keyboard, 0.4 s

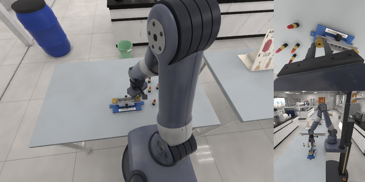R 4 637 350, 1 100 0, -75 0 -66, 29. Base. Head -7 58. Camera 735, 0 85 52, 100 0 0

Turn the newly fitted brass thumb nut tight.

> z10
